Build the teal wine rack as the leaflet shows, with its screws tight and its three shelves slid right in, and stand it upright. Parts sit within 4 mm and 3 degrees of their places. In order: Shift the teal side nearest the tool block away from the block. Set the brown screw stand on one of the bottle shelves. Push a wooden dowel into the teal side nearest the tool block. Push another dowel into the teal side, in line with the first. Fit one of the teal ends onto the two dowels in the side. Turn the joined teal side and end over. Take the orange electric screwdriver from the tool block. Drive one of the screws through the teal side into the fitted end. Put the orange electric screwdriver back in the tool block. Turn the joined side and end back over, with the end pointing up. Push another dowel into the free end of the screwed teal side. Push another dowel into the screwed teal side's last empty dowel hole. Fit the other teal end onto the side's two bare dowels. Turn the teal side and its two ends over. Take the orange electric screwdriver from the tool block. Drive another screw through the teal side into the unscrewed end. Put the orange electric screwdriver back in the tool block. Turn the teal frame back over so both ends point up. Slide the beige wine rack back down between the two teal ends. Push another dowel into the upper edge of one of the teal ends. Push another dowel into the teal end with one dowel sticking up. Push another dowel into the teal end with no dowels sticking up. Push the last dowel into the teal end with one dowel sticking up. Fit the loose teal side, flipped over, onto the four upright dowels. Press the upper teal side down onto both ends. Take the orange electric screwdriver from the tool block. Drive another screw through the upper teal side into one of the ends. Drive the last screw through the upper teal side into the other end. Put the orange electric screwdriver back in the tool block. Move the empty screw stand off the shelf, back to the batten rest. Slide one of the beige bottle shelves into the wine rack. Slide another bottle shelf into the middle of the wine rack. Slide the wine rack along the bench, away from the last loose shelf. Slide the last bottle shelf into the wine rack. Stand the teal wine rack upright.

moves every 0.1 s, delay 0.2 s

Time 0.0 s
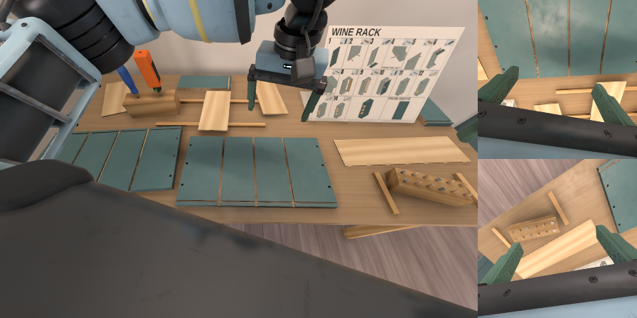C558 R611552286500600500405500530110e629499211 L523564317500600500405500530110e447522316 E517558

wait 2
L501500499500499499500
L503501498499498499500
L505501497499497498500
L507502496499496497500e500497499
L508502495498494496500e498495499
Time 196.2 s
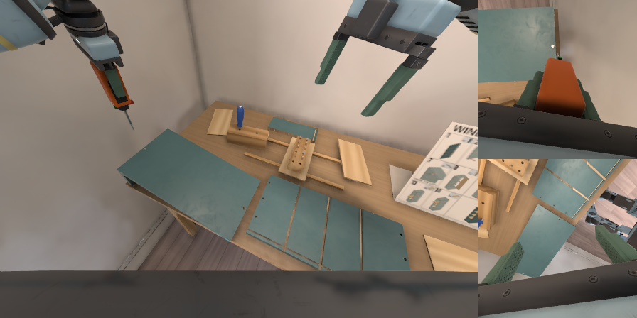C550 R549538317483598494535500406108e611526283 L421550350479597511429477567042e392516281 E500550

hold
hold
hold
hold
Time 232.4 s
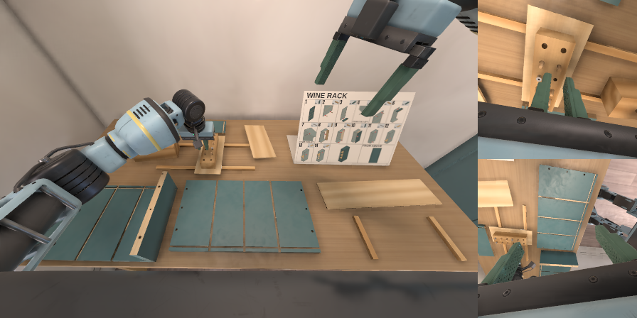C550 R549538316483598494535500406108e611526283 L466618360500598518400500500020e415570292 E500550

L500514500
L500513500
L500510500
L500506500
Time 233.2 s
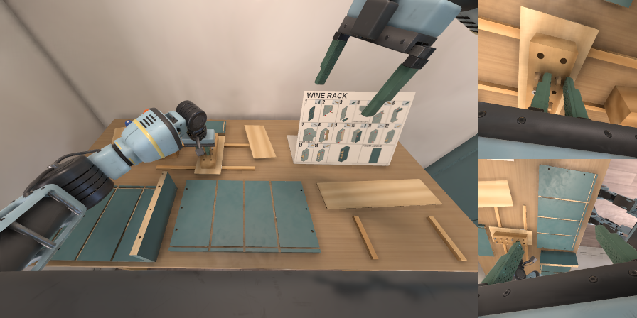C550 R549538316483598494535500406108e611526283 L466626360500598518400500500020e416573291 E500550

hold
hold
hold
hold
hold
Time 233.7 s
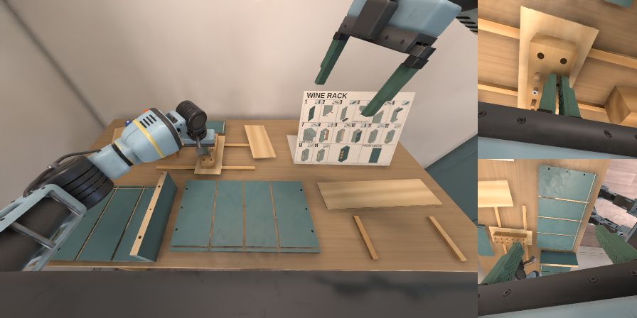C550 R549538316483598494535500406108e611526283 L466626360500598518400500500006e416573291 E500550

L500496500
L500490500
L500479500
L498471500
L492468498
L483472494
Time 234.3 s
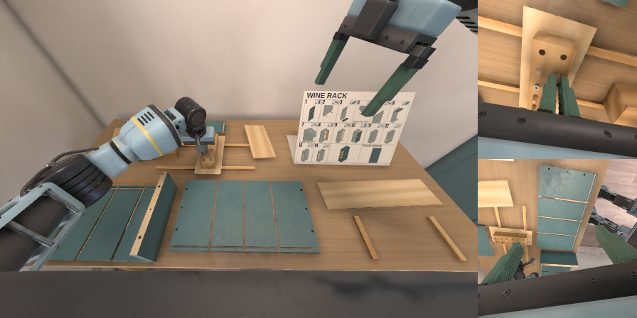C550 R549538316483598494535500406108e611526283 L466620360500598518400501500006e415570292 E500550

L470482489e471491492
L458493485499500500500
L452499484
L451500483
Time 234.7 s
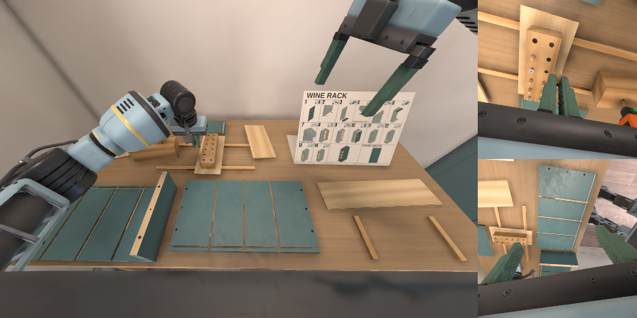C550 R549538317483598494535500406108e611526283 L456610356500598518400500500006e403567288 E500550

L451500483
L451500483
L451500483
L451500483e467492472
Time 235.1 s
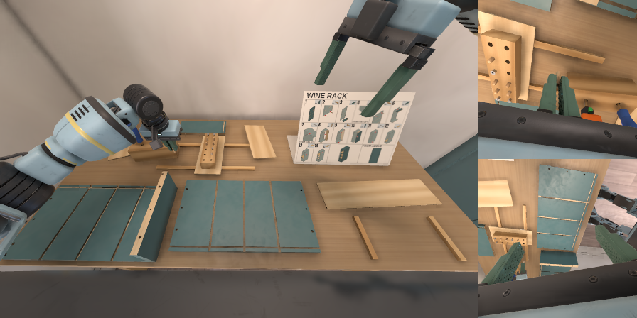C550 R549538317483598494535500406108e611526283 L435610349500598518400500500006e387567278 E500550

L451501484
L451500484
L451500483
L450500483
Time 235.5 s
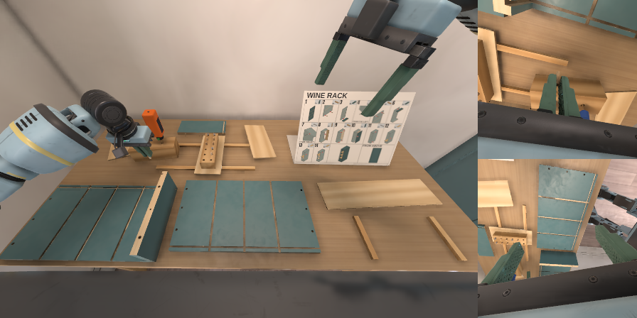C550 R549538316483598494535500406108e611526283 L414610342500598517400500500006e373564265 E500550

L451501483
L451500483
L451500483
L450500483
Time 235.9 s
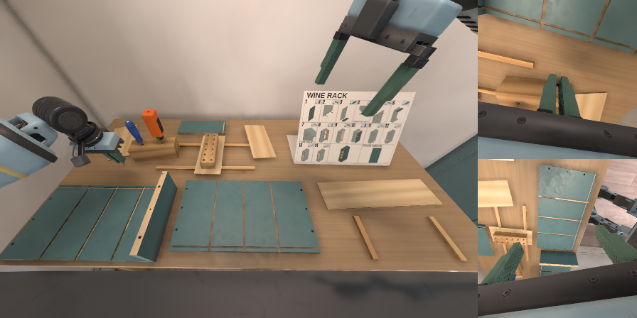C550 R549538316483598494535500406108e611526283 L393610335500598517400500500006e364560252 E500550

L451500483
L451500483
L451500483
L451500483
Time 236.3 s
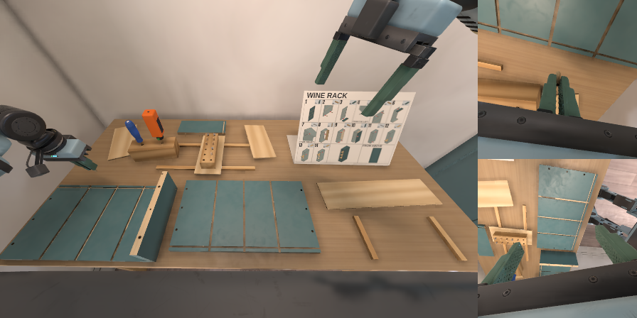C550 R549538316483598494535500406108e611526283 L372610328500598517400500500006e359555241 E500550

L450500483
L450500483500501501500
L451500483
L453501484500500500500
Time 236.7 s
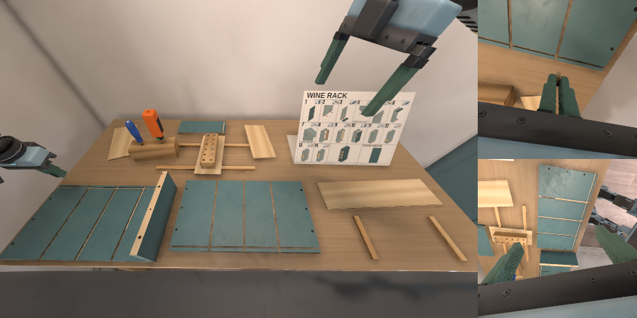C550 R549538316483598494535500406108e611526283 L350610320500598517400500500006e357551233 E500550

L458507485
L466516488
L479528493e501504504
L490537497
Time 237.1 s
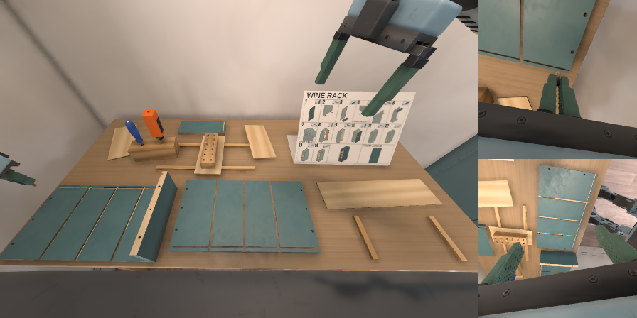C550 R549538316483598494535500406108e611526283 L331612314501598517400501501006e356551232 E500550

L497531500
L500521500
L500510500
hold
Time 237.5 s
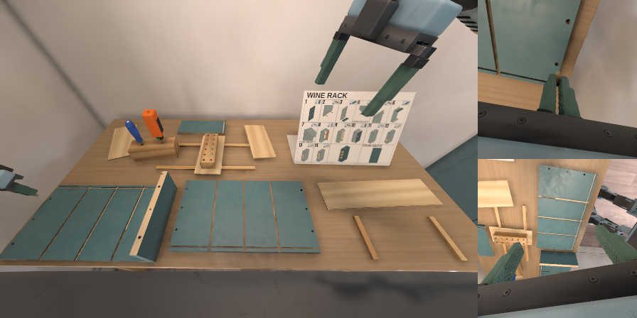C550 R549538316483598494535500406108e611526283 L327625313501599517400500501006e357554234 E500550

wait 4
L500500499
hold
hold
hold
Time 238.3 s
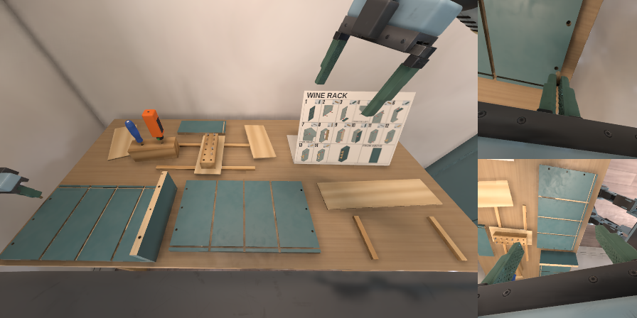C550 R549538316483598494535500406108e611526283 L327626312500598517400500501006e357554234 E500550

L501506501
L502510502
L502512503
L501510504
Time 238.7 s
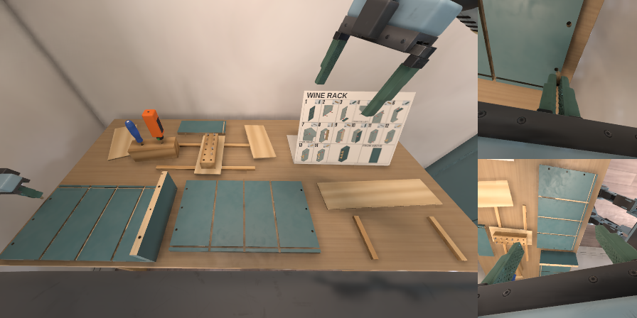C550 R549538316483598494535500406108e611526283 L328629313500598517400500501006e357555235 E500550

L500509504
L499507503
L500507502
L500509502
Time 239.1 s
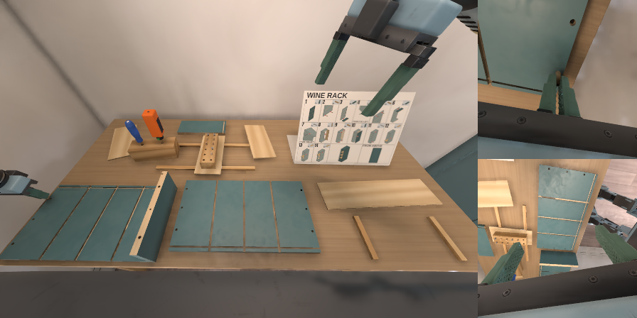C550 R549538316483598494535500406108e611526283 L328633314500599517400500501006e358557237 E500550

L500512500
L500516500
L500518500
L500519499
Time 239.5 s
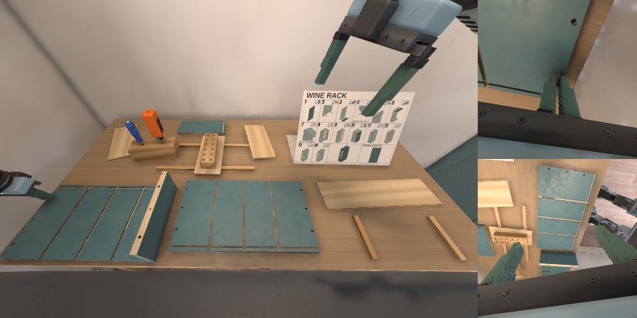C550 R548538316483598494535500406108e610526284 L327635315500598518400500500006e358559239 E500550

L500518499
hold
hold
hold
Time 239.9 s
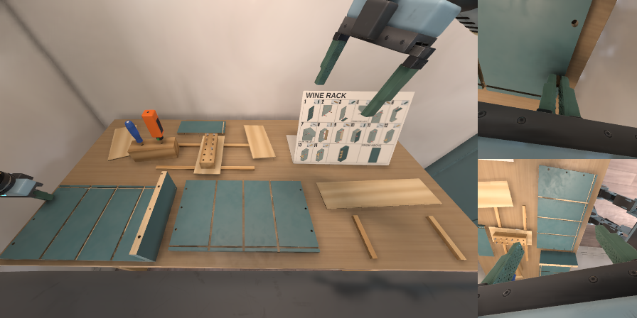C550 R548538317483598494535500406108e610526284 L327636315500598519400500500006e358559239 E500550

L500507499
L500499499
L500498499
hold
hold
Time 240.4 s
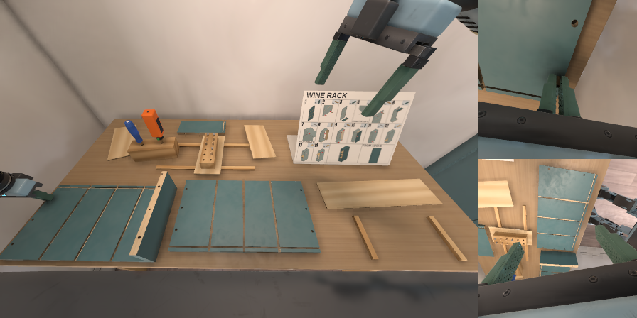C550 R549538316484598494535500406108e611526283 L328636314501598518400500501006e359559237 E500550

hold
L500497500500500500514
hold
L500498499
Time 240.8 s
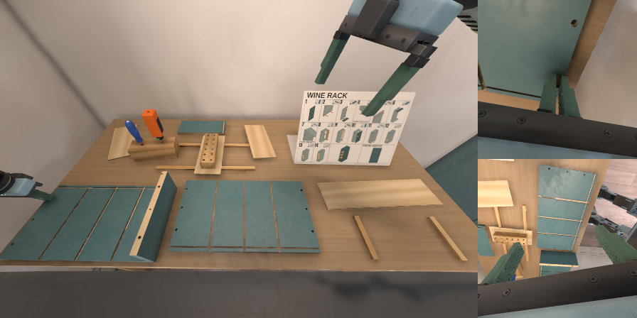C550 R549538316483598494535500406108e611526283 L328636314501598518400500501006e359559238 E500550

hold
hold
L500500500
L500498500
L500493500
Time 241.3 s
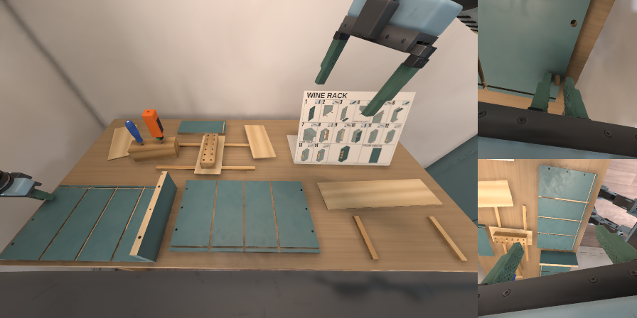C550 R549538316483598494535500406108e611526283 L328635314500598518400500501020e359558238 E500550

L500487500
L500483500
L500483500
L500489500
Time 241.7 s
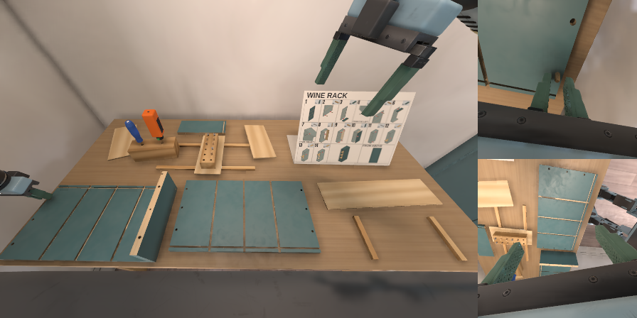C550 R549538316483598494535500406108e611526283 L328631314500598518400500501020e358556236 E500550

hold
hold
hold
L500493500
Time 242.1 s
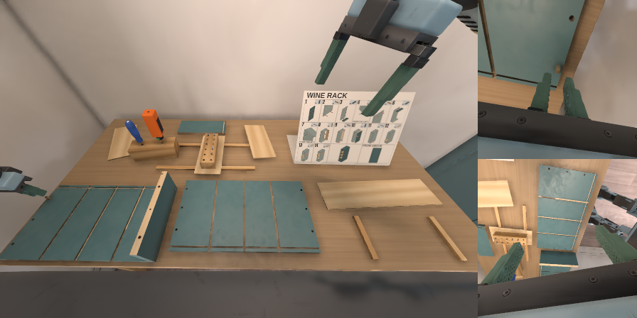C550 R549538316483598494535500406108e611526283 L328627314500598518400500501020e358555236 E500550

L501484500
L505473501
L512468503
L525475508
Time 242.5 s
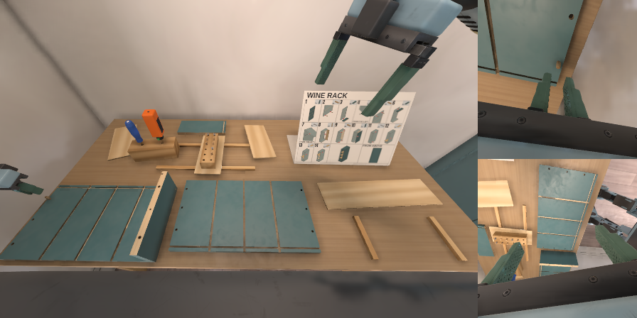C550 R549538316483598494535500406108e611526283 L329621314500598518400500501020e357553234 E500550

L538487512
L547495515
L550498517
L552500517e503503512
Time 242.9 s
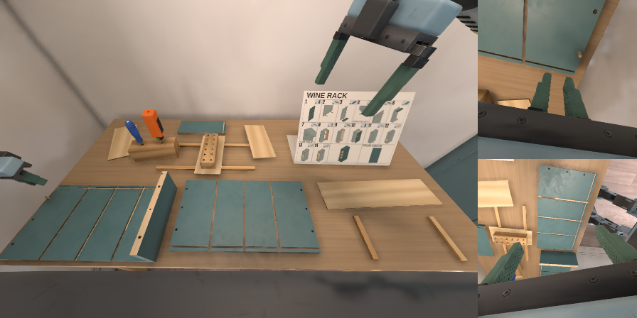C550 R549538316483598494535500406108e611526283 L343614319500598518400500501020e357551234 E500550

L553501517e504504515
L552500517e506509517
L552501516
L552500516
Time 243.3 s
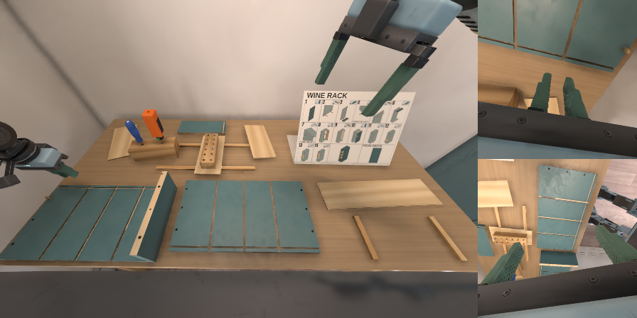C550 R549538316484598494535500406108e611526283 L366614326500598518400500501020e359554240 E500550

L553501516
L552500517
L552500517
L552500516e518510530
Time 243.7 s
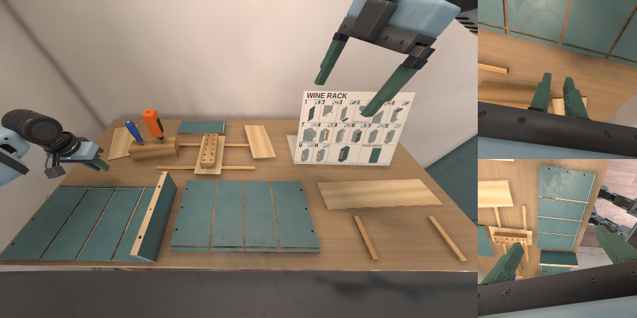C550 R549538317484598494535500406108e611526283 L388614333500598518400500501020e364560250 E500550

L552500516
L552500517
L552501516
L552500516
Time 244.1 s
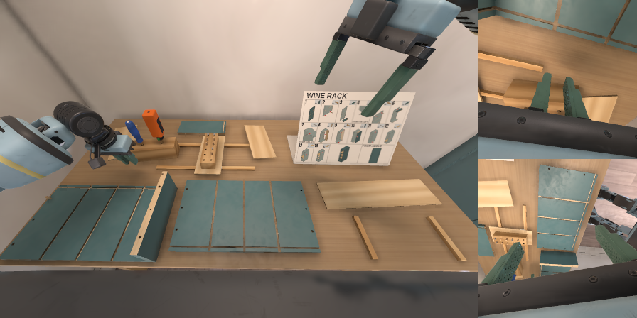C550 R549538317484598494535500406108e611526283 L410614340500598518400500501020e372565263 E500550

L552499517
L552500516e533504531
L552500516e535502529
L552500516e538502528
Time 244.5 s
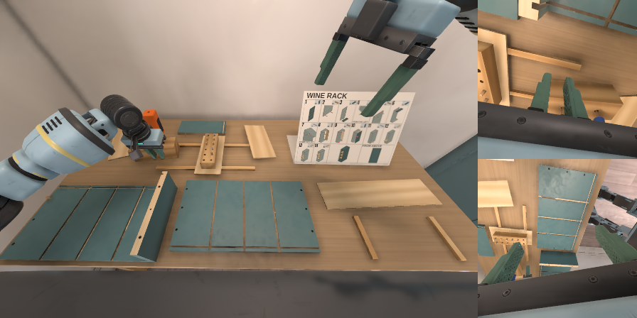C550 R549538316484598494535500406108e611526283 L433614347500598517400500501020e386568277 E500550

L552500517e541501526
L552501516
L551499516
L547503514500499500500
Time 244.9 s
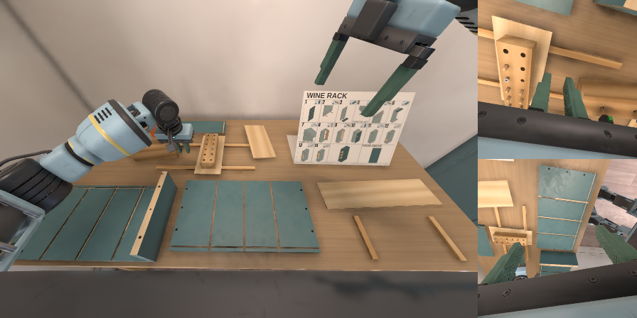C550 R549538317484598494535500406108e611526283 L455614354500598517400500501020e403569288 E500550

L540505513
L527508508
L514509504
L504506502
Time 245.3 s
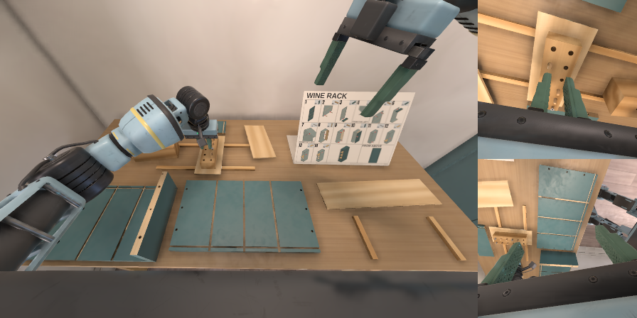C550 R549538317483598494535500406108e611526283 L472616359500599517400500500020e419569294 E500550

hold
L500500500
hold
L500501500
L500503500
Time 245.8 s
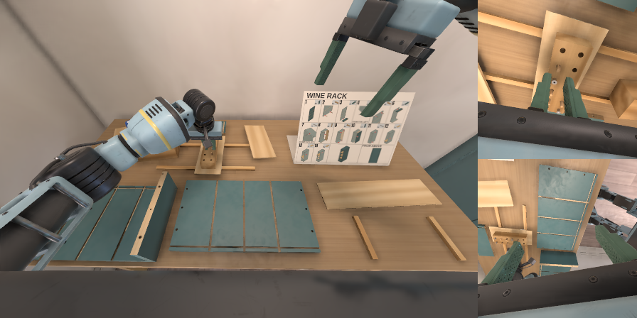C550 R549538317483598494535500406108e611526283 L473618359500599517400500500020e421570294 E500550

L500506500
L500511500
L500514500
L500515500
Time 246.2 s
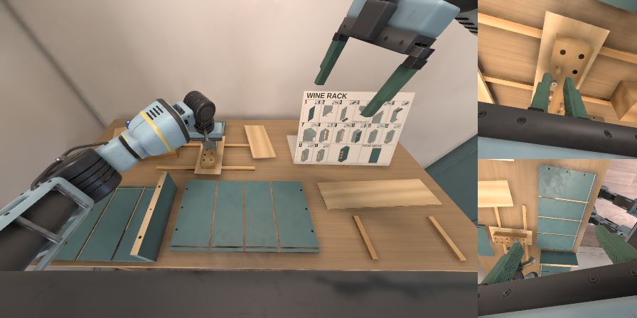C550 R549538317483598494535500406108e611526283 L473620359500599517400500500020e421571293 E500550

L500513500
L500510500
L500506500
hold
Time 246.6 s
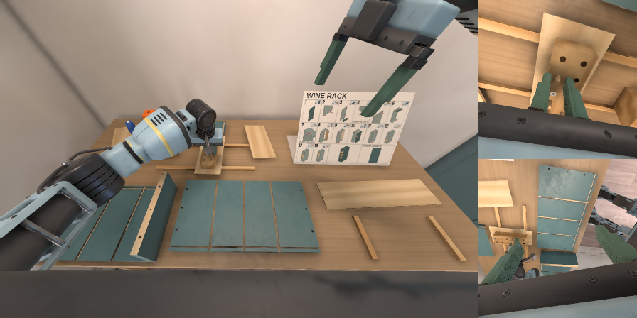C550 R549538317483598494535500406108e611526283 L473626359500599517400500500020e422573293 E500550

hold
hold
L500500500500500500480
hold
hold
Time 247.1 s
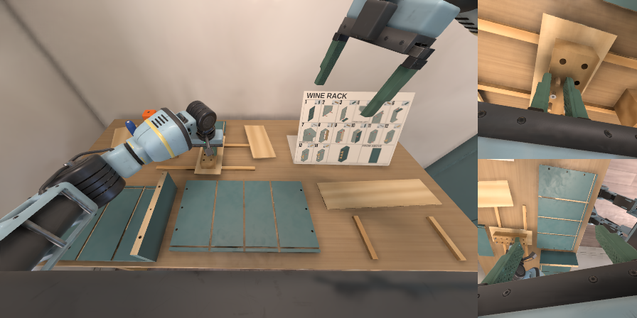C550 R549538317483598494535500406108e611526283 L473626359500599517400500500017e422574292 E500550

hold
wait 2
L500495500
L500489500e497492503
L500478500
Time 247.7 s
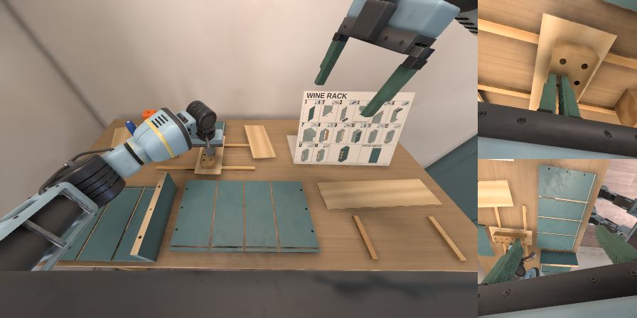C550 R549538317483598494535500406108e611526283 L473626359500599517400500500006e422573293 E500550

L498470499
L491468495
L481473489
L469483482
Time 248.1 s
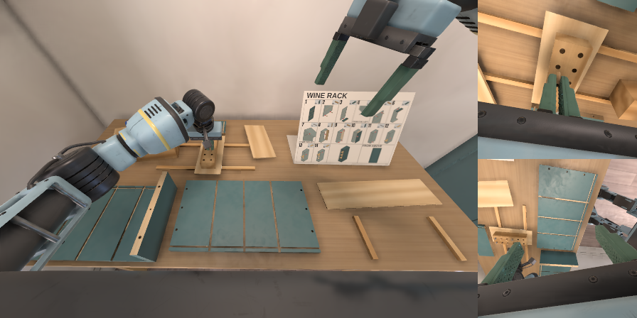C550 R549538316483598494535500406108e611526283 L472614358500598517400500500006e418568294 E500550

L459493477
L453500474
L452501473e452500474
L453501472
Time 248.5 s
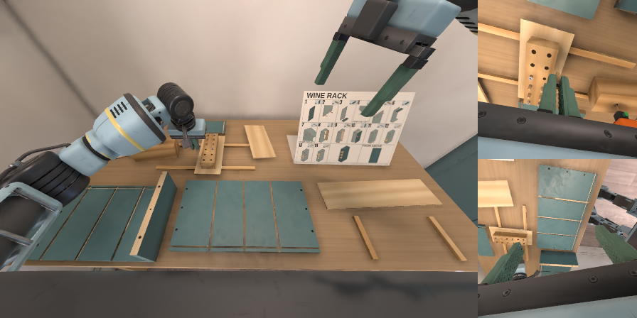C550 R549538316483598494535500406108e611526283 L456610349500598518400500500006e401569287 E500550

L453500473
L453500473
L452501473
L452501473
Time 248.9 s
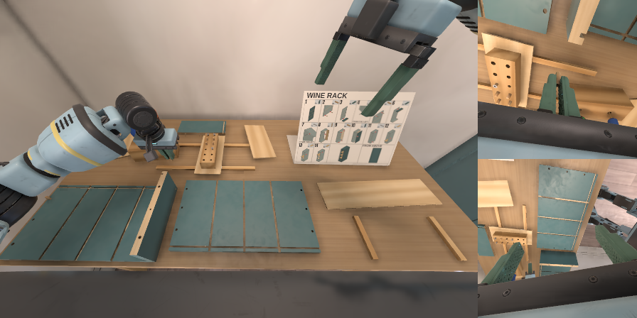C550 R549538316483598494535500406108e611526283 L435610338500598518400500500006e382568273 E500550

L452501473500501500500
L453500473
L453500473
L453500473
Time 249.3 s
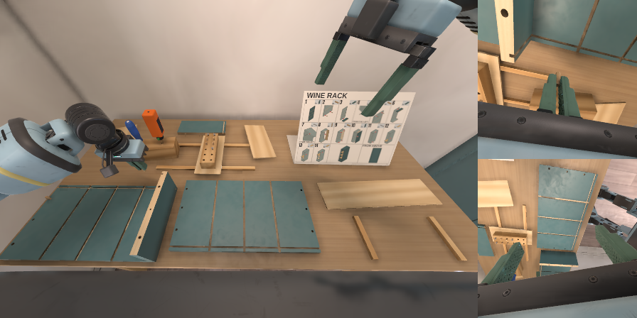C550 R549538316483598494535500406108e611526283 L415610326500598518400500501006e367563256 E500550

L452500473
L452500473
L453500473
L453500473
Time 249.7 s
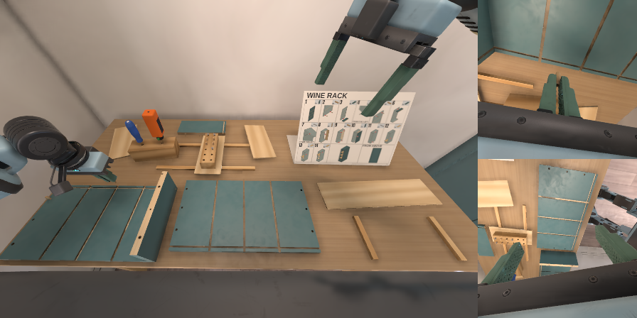C550 R549538316483598494535500406108e611526283 L394610315500598518400500501006e358554237 E500550

L452500473
L452500473
L453500473
L453500473e502476472
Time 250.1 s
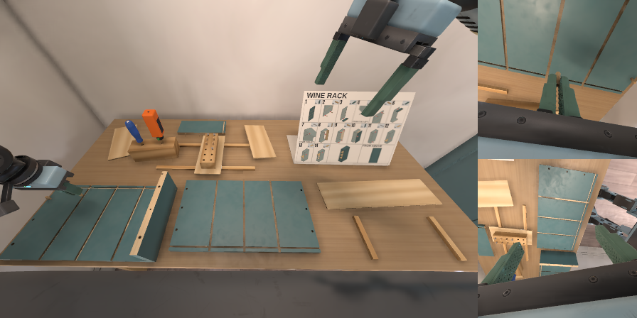C550 R549538316483598494535500406108e611526283 L374610303500598518400500501006e355540220 E500550

L452500473e503481474
L452500473e503485478
L452500473
L453501472
